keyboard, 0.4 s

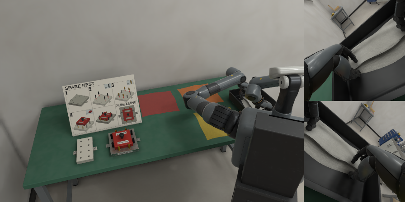R 613 939 1134, 1 100 1, 98 -1 22, 15, tips 17 24 123, 25 68 124, 6 43 72, -13 40 64. L 576 938 1326, 1 100 0, -97 1 -23, 15, tips 17 -24 123, 25 -67 124, 6 -43 73, -13 -40 65. Base. Camera 1778, -3 58 82, 100 6 0

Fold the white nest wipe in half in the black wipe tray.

R> a3 s1 x13 thumb 0 3 1 index 0 -4 0 middle 0 0 -5 ring 0 0 -5 L> a3 s1 x10 thumb 0 -1 0 index 0 1 0 middle 0 0 -4 ring 0 0 -4
